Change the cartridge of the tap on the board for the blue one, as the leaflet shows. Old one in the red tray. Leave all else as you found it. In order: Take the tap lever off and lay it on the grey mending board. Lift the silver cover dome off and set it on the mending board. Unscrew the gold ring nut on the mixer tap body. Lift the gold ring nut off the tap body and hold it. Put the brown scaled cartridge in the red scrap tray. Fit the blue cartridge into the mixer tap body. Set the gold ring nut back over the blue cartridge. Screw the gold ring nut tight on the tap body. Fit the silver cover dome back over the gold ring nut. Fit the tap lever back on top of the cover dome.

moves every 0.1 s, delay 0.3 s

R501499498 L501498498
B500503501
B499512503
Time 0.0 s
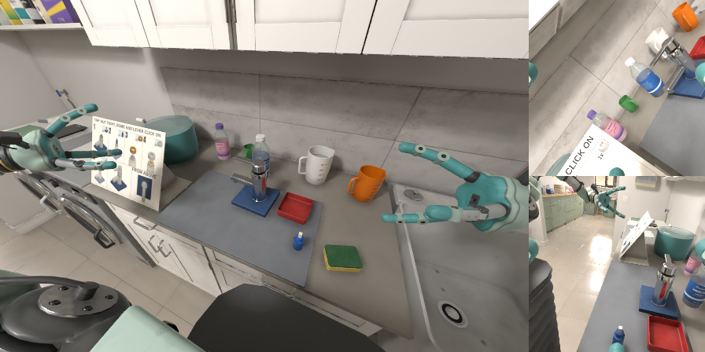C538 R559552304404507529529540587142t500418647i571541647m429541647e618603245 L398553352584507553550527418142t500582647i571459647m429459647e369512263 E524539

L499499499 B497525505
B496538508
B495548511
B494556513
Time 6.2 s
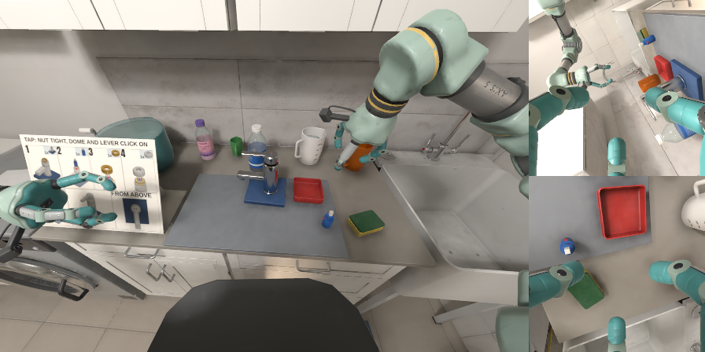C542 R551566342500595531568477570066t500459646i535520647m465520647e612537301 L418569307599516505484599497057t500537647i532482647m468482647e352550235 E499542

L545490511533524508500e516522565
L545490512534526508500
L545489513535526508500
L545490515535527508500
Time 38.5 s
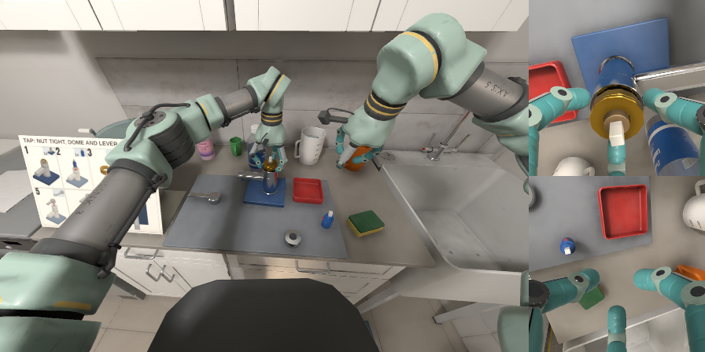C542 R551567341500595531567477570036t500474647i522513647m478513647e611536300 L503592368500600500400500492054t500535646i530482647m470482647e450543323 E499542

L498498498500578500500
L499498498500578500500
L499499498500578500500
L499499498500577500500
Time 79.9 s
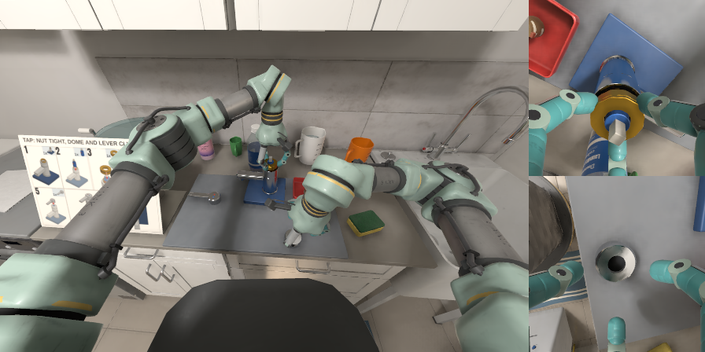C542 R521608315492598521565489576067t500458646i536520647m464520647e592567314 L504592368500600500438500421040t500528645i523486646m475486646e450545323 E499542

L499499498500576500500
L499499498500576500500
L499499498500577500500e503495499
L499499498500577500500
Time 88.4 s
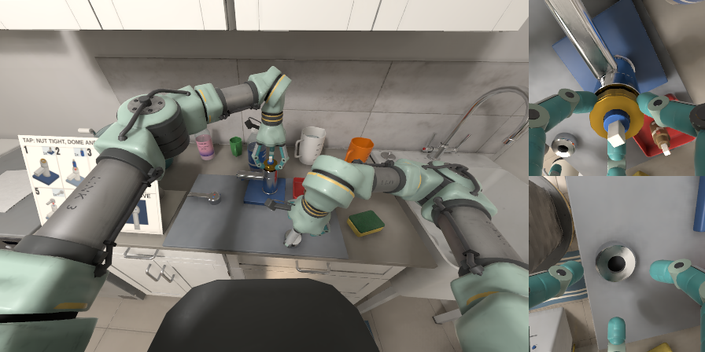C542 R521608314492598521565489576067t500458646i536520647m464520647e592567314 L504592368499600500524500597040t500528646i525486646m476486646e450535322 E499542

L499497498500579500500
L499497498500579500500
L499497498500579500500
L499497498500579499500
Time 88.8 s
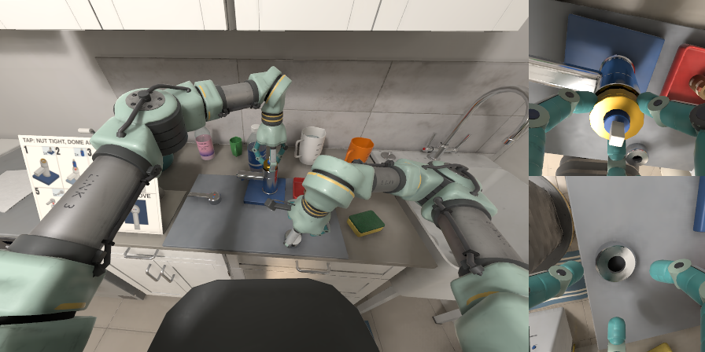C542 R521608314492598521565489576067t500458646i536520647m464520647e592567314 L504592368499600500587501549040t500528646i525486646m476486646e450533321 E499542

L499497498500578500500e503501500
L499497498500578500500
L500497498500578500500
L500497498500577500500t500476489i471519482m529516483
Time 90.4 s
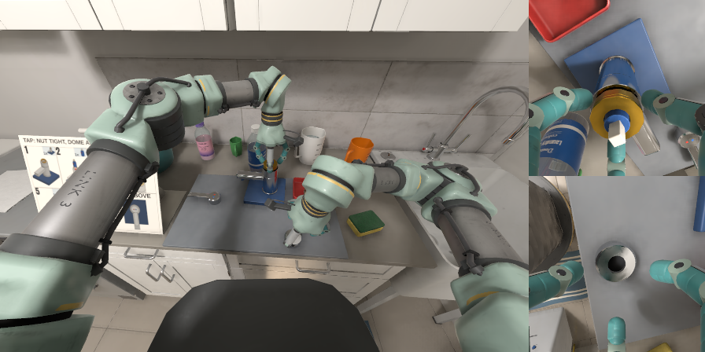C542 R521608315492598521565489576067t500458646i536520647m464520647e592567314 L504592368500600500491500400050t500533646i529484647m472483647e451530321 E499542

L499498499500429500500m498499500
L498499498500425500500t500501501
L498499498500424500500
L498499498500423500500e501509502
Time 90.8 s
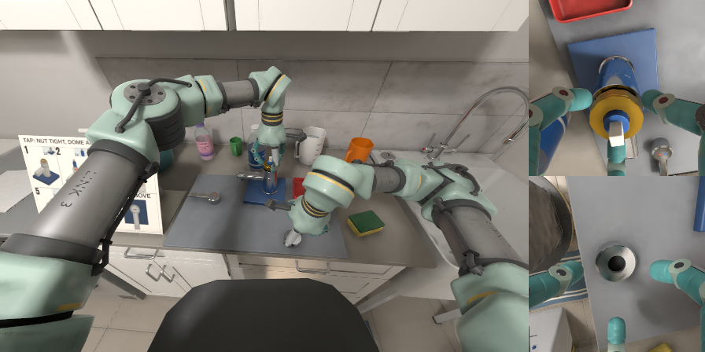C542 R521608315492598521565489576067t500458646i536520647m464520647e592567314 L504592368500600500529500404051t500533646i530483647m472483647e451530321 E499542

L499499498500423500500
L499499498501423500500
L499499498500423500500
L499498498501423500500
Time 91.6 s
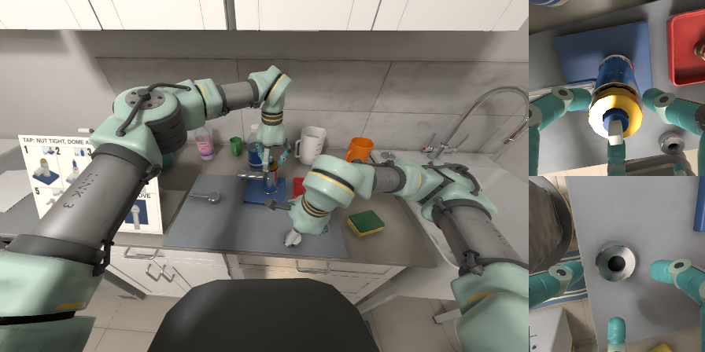C542 R521608315492598521565489576067t500458646i536520647m464520647e592567314 L504592368500600500595500530053t500534647i530483647m470482647e450533321 E499542

L498499498500423500500e502512503
L499499499500423500500
L499499499500423500500
L499499499500423500500
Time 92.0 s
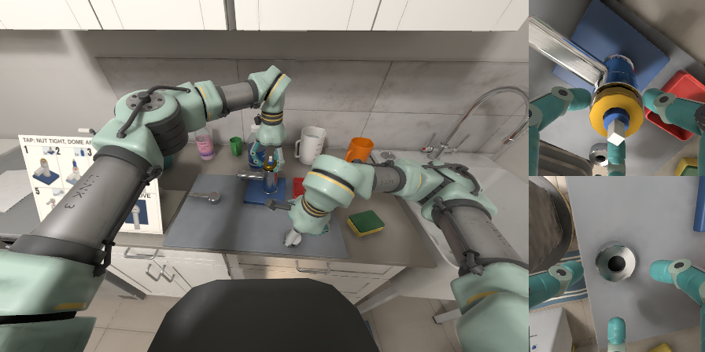C542 R521608315492598521565489576067t500458646i536520647m464520647e592567314 L504592368500600500544500590053t500534647i530483647m470482647e450534322 E499542

L499499498500423500500
L499498498500423500500
L499498498500423500500
L499499498500424500500t500495500i496502500m503502500
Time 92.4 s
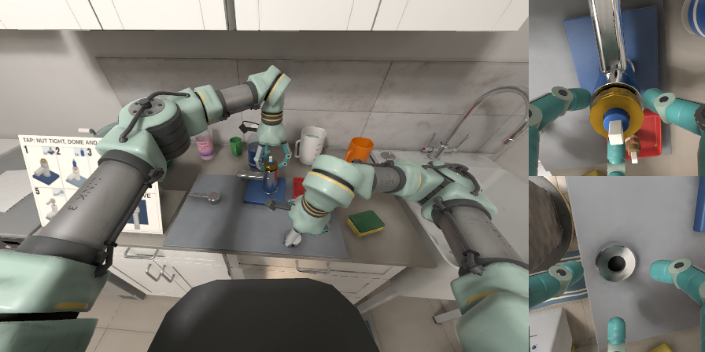C542 R521608315492598521565489576067t500458646i536520647m464520647e592567314 L504592368500600500466500594053t500534647i530483647m470482647e450537322 E499542

L499499498500431500500t500494500m504503500
L499499498500442500500t500494500i496503500m504503500
L499499498500460500500t500499500i496503500m504503500
L499499498i498501500m501501500
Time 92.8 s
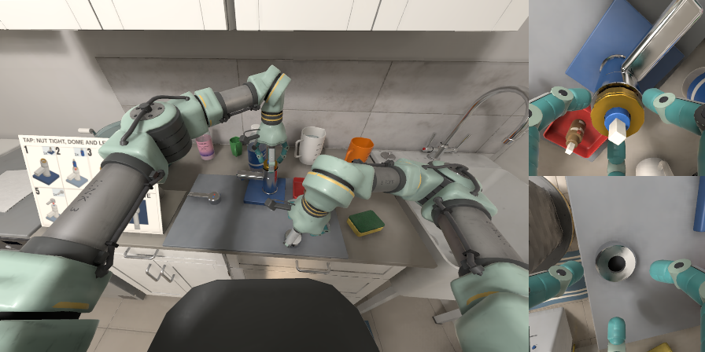C542 R521608315492598521565489576067t500458646i536520647m464520647e592567314 L504592368500600500409500541051t500533647i529483647m471483647e450539323 E499542

Lt500486495i484508494m515509494
Lt500473488i471516484m529517484
Lt500465481i462521473m538523473
hold
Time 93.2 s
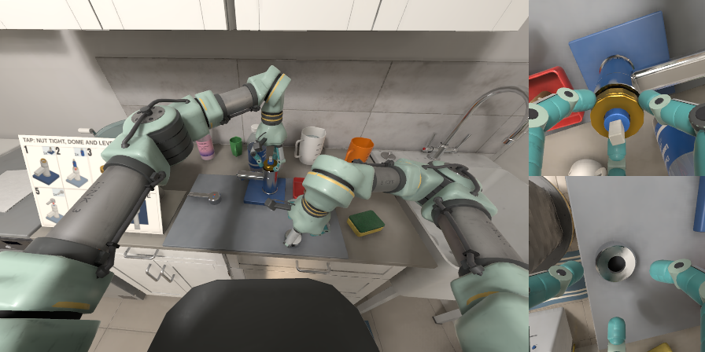C542 R521608315492598521565489576067t500458646i536520647m464520647e592567314 L504592368500600500400500491045t500531647i526486647m474485647e450541323 E499542

L499498498500502500500t500467482
L500498499500514500500
L500498499500529500500
L500498499500548500500
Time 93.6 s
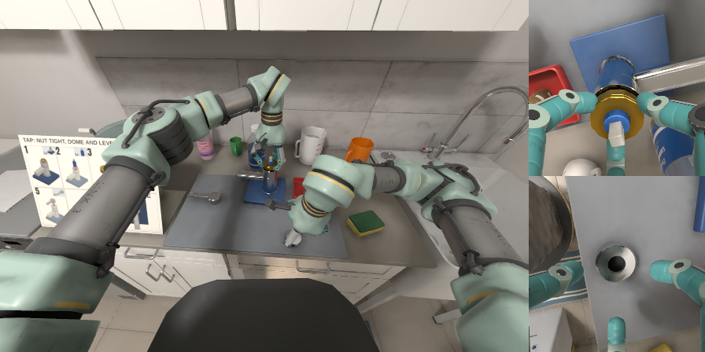C542 R521608315492598521565489576067t500458646i536520647m464520647e592567314 L504592368500600500401500488040t500528646i524486646m476485646e450541323 E499542

L500498498500562500500
L500498498500571500500
L500498498500575500500
L500498498500577500500t500468483i465524474e503495498
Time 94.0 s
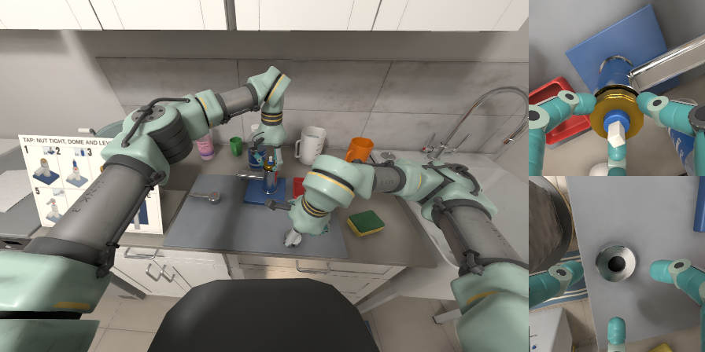C542 R521608315492598521565489576067t500458646i536520647m464520647e592567314 L504592368500600500402500518040t500528646i523485646m475486646e450540323 E499542

L500498498500577500500
L500498498500577500500
L500498498500577500500
L499498498500577499500
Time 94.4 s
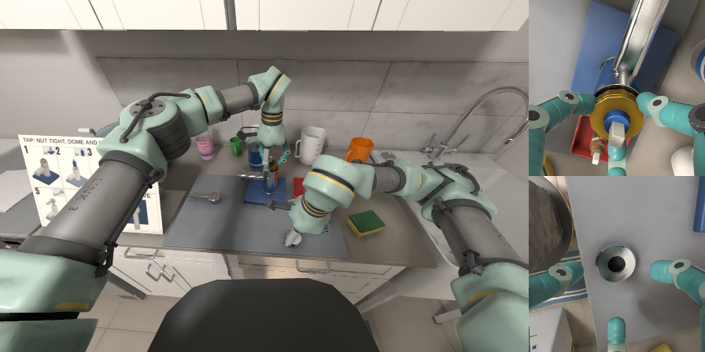C542 R521608315492598521565489576067t500458646i536520647m464520647e592567314 L504592368500600500442500582040t500528646i523485646m475486646e450537322 E499542

L499498498500578499500
L499498498500577499500
L500498498500577500500
L500498498500577500500
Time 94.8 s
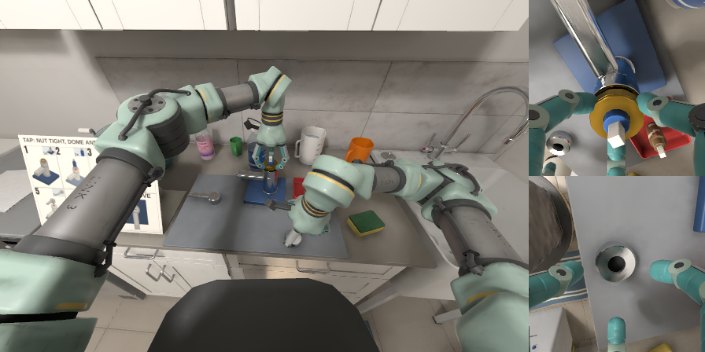C542 R521608315492598521565489576067t500458646i536520647m464520647e592567314 L504592368500600500519500598040t500528646i524486646m476486646e450536322 E499542

L499498498500577500500
L499498498500578500500
L499498498500577500500
L499498498500577499500e502501500
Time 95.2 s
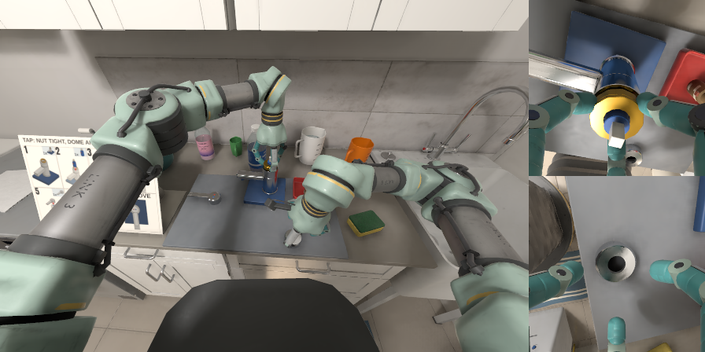C542 R521608315492598521565489576067t500458646i536520647m464520647e592567314 L504592368500600500584501555040t500528646i524485646m476486646e451533321 E499542

L499498498500577499500
L499498498500577499500
L499498498500577500500
L499498498500577500500
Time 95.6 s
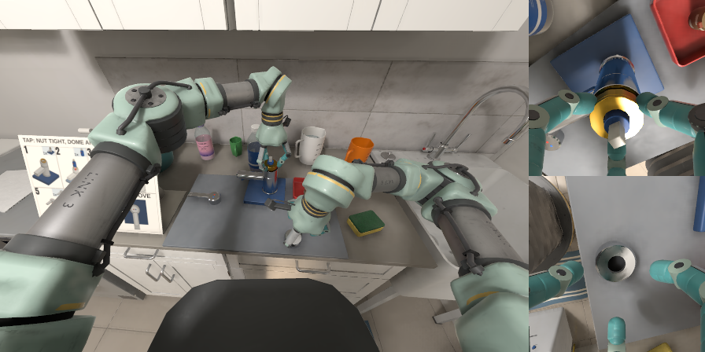C542 R521608315492598521565489576067t500458646i536520647m464520647e592567314 L504592368500600500597500478040t500528646i524485646m476486646e451532321 E499542

L499498498500576500500t500475488i472520482m529518482
L499498498500569500500t500491497i490507496m511507496
L499498498500559500500t500501500i501500500m500499500
L499498498500540500500t500502500i501499500m499499500
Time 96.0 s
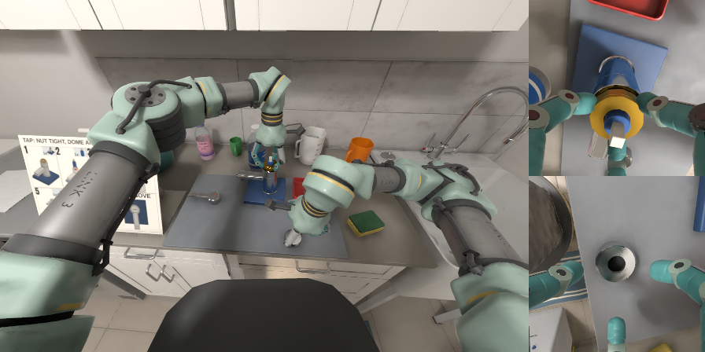C542 R521608315492598521565489576067t500458646i536520647m464520647e592567314 L504592368500600500552500414040t500528646i524485646m476486646e451531321 E499542

Lt500503500i502499500m498499500
Lt500503500i503499500m498498500
Lm498498500
hold
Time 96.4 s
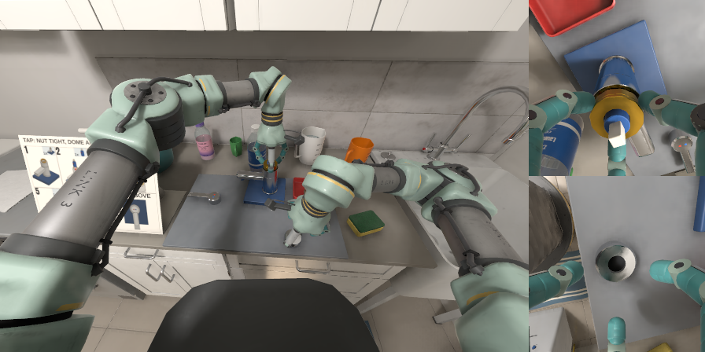C542 R521608315492598521565489576067t500458646i536520647m464520647e592567314 L504592368500600500495500400045t500531646i526484646m473485647e451530321 E499542

Lt500501500i502499500
Lt500501500m499500500
Lt500501500i502500500m499500500
L499500498t500501500
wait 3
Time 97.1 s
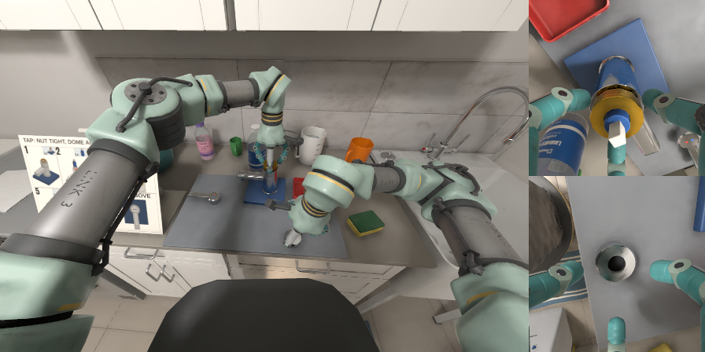C542 R521608315492598521565489576067t500458646i536520647m464520647e592567314 L504592368500600500491500400052t500534646i530482646m470483647e451530321 E499542

L498499499
hold
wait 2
R497506502495500498500 L499499498500486499500
R496514505490500496500 L499499498500471499500
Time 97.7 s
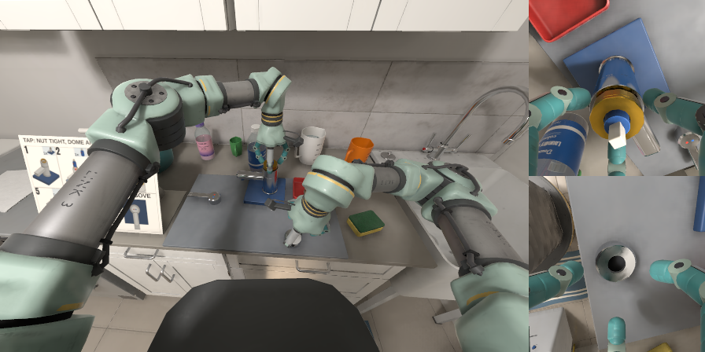C542 R521608315492598521565489576067t500458646i536520647m464520647e592567314 L504593368500600500491500400053t500535646i530483647m470483647e451530321 E499542

R495524509485500494500 L499499498500453500500
R495530511483500494500 L499499499500440500500
R496531509486500495500 L499498499500432500500
R497529505491500496500t500504500i496498500m504498500 L499498498501428500500e500508502
R498526502t500505500i495498500 L499498498500427500500
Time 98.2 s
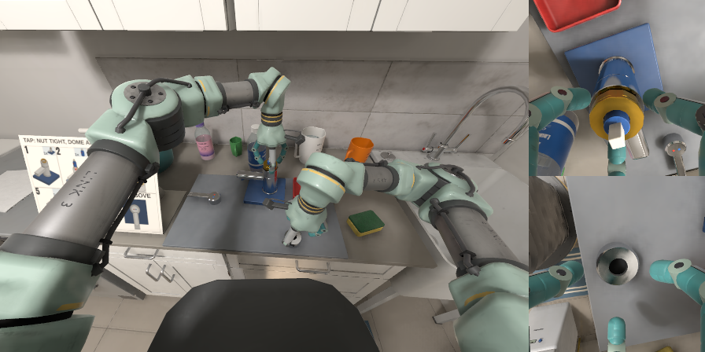C542 R521611316495599513564493576067t500458646i536520647m464520647e591569314 L504593368500600500513500401053t500535646i530483647m470483647e451530321 E499542

R499522500i495498500m504498500 L499499497500426500500
R499515499t500505500i495498500m504497500 L499499498500426500500
R499508499t500505500i495497500m504497500 L499499498500426500500
Rt500504500i495497500m504497500 L499499499500426500500
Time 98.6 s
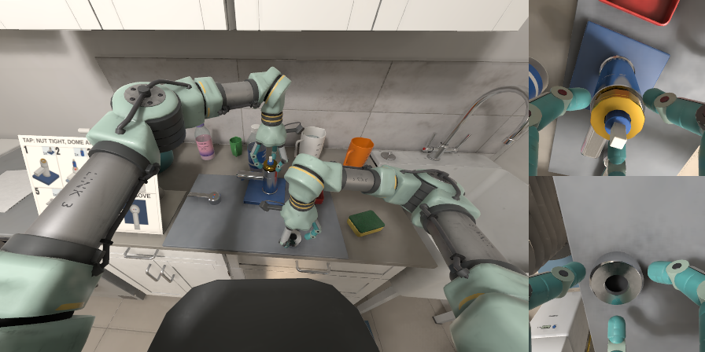C542 R520621318500600500564500577061t500461646i534519647m467519647e588573314 L504593368500600500575500434053t500535646i530483647m470483647e451532321 E499542

Rt500499500i499499500m501500500 L499498498500426500500
Rt500512496i485491494m516491494 L499499499500426500500
Rt500525490i470483484m530483484 L499499498500426500500
Rt500533484i461478474m540478474 L499499498500426500500
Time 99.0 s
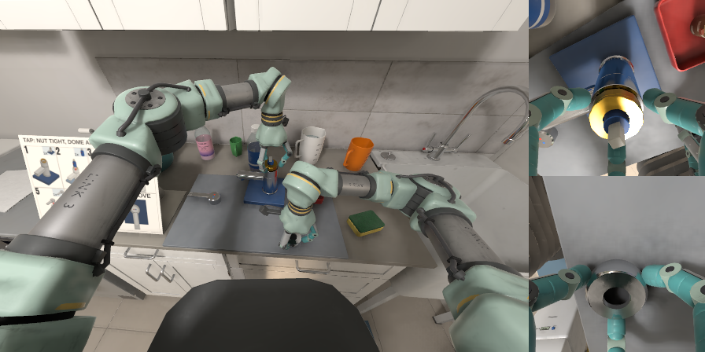C542 R520625318500600500564500577052t500466647i529517647m470517647e588575314 L504593368500600500600500505053t500535646i530483647m470483647e450533321 E499542

Rm539478475 L499499498500426500500
L499499498500426501500e503510501
Rt500530486 L499499498500426500500
L499498498500426500500
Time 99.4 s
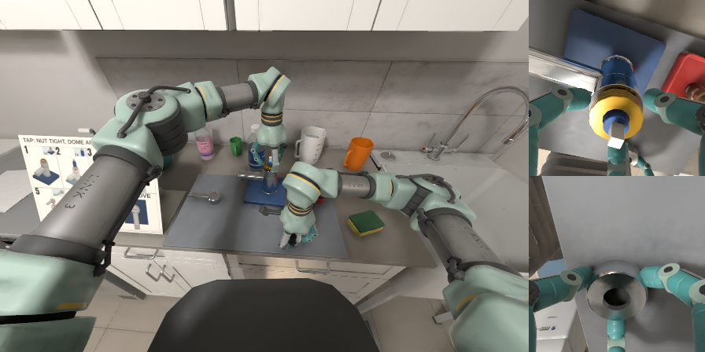C542 R520625318500600500564500577048t500469645i527516646m472516646e588576314 L504593368500600500568500573053t500535646i530483647m470483647e450534322 E499542

L499498499500426500500
L499499498500426500500
L499499499500427500500t500496500i496502500m504502500
L499499498500433500500t500495500
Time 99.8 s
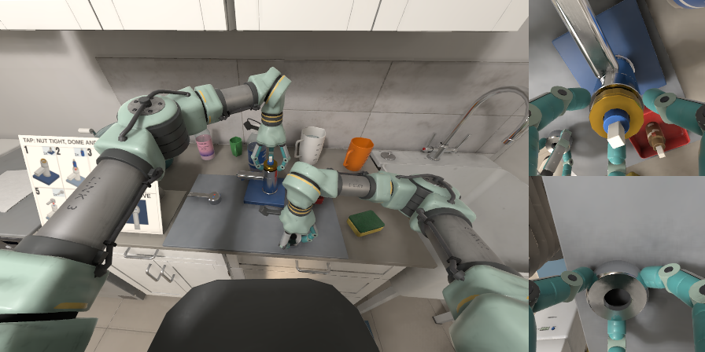C542 R520625318500600500564500577047t500469645i527516646m472516646e588576314 L504593368500600500498500600053t500535646i530483647m470483647e450536322 E499542

L499498498500443500500t500495500i496502500m504503500
L499499498500461500500t500495500i496502500m504503500
L499499498t500501500i496502500m501501500
L499499498500491500500t500494498i492504497m508505497
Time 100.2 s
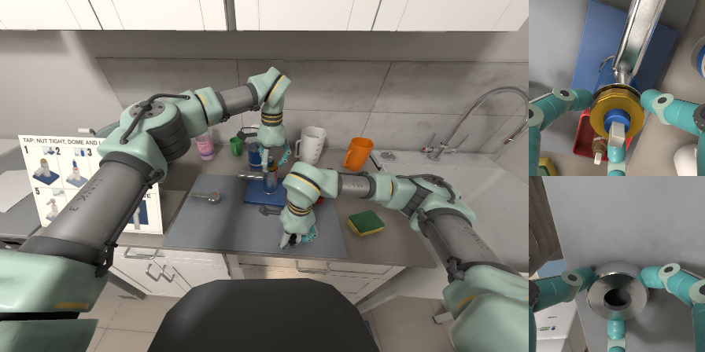C542 R520625318500600500564500577047t500469645i527516646m472516646e588576313 L504593368500600500430500571047t500532646i528484646m473484647e450538322 E499542

Lt500481492i477513488m523513488
Lt500469485i465519477m536521476
Lt500468483i462520474m538522473
hold
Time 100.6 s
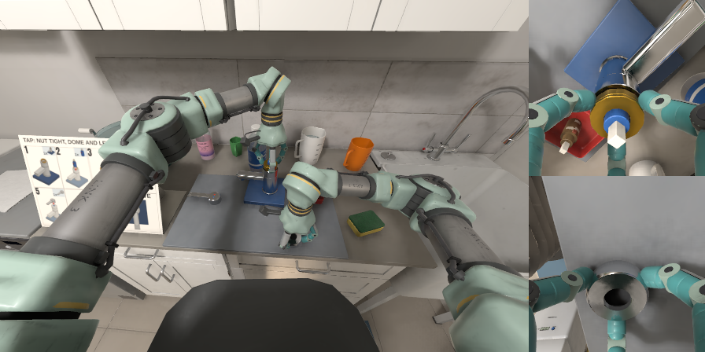C542 R520625318500600500564500577047t500469645i527516646m472516646e589576314 L504593368500600500410500544044t500530647i526486647m474485647e450539323 E499542

hold
L500497498t500470484
L500496498
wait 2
L500497498500514500500
L500497498500529500500
L500497498500548500500
Ri461479474 L500497498500561500500
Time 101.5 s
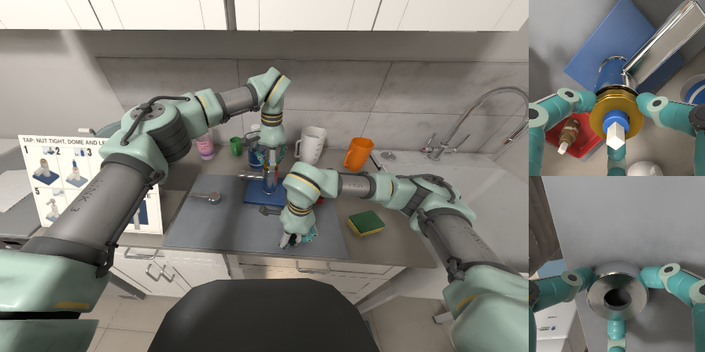C542 R520625318500600500564500577047t500469645i527516646m472516646e589576313 L504593368500600500410500543040t500527645i525487646m476486646e450539322 E499542

L500497498500569500500
L500497498500573500500
L500497497500574500500e504498499
L500497497500575500500
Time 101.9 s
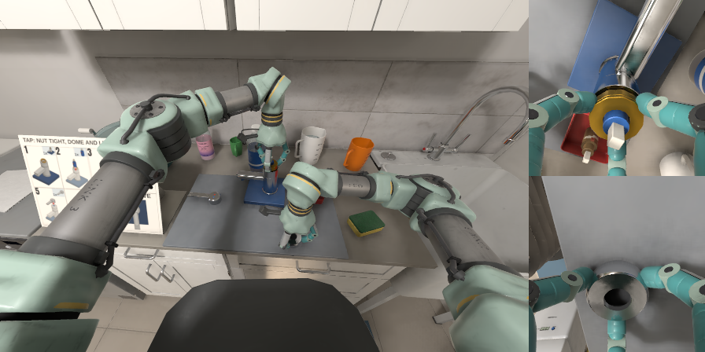C542 R520625318500600500564500577047t500469645i527516646m472516646e589576313 L504593368500600499432500574040t500527645i525486646m475486646e450538322 E499542

L500497497500575499500
L500497497500575499500
L500497497500575499500
L500497497500575500500
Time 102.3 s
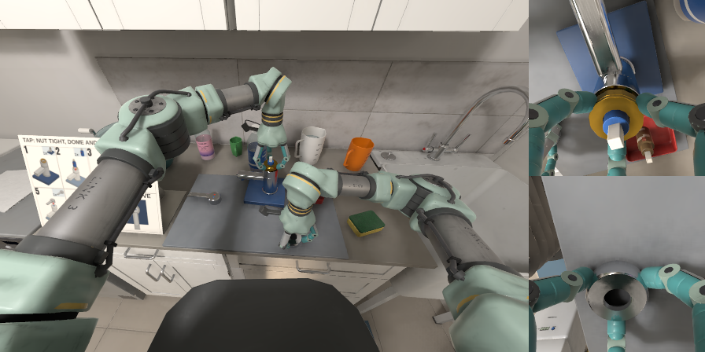C542 R520625318500600500564500577047t500469645i527516646m472516646e589576313 L504593368499600500502500600040t500527645i525486646m475486646e451536322 E499542

L500497497500575500500
L499497498500575500500
L499497498500575499500
L499497498500575499500
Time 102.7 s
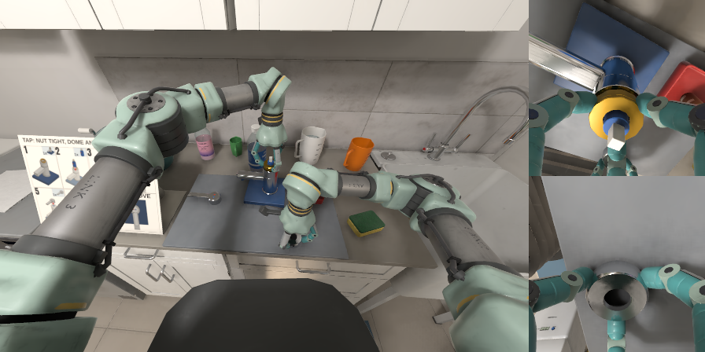C542 R520625318500600500564500577047t500469645i527516646m472516646e589576313 L504593368500600500572500569040t500527645i525486646m475486646e451534321 E499542

L499497498500575499500
L499497498501574500500
L499497498501570500500
L499497498500564500500
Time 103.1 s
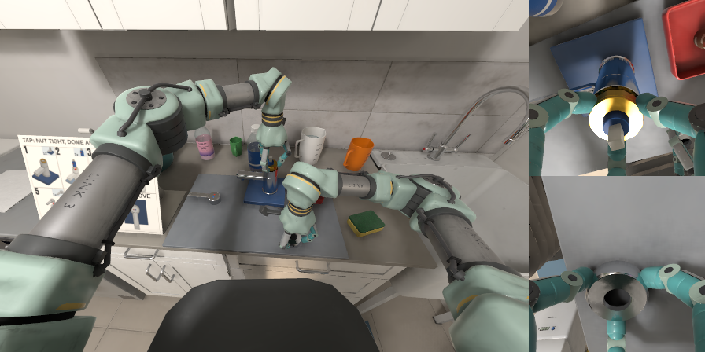C542 R520625318500600500564500577047t500469645i527516646m472516646e589576313 L504593368500600500600500499040t500527645i524486646m475486646e451533321 E499542

L499497498500555500500
L499497498500547500500i463520474m539520473
L499497498500538500500
L499497498500531499500
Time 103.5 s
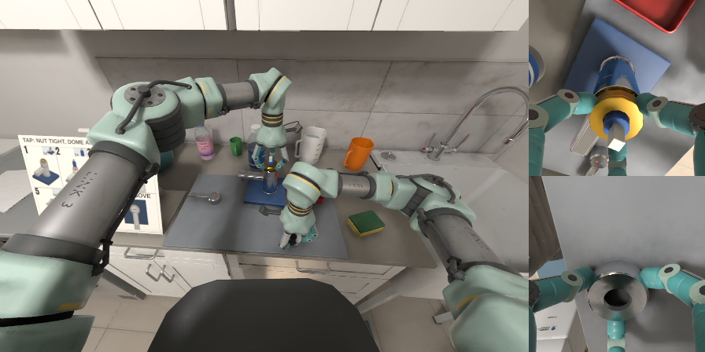C542 R520625318500600500564500577047t500469645i527516646m472516646e589576313 L504593368500600500573501431040t500527645i524485646m475486646e451531321 E499542

L499497498500524499500t500471485i466524475m542516473
L498497499500518500500
L498497499500512500500i468527475m543513473
hold
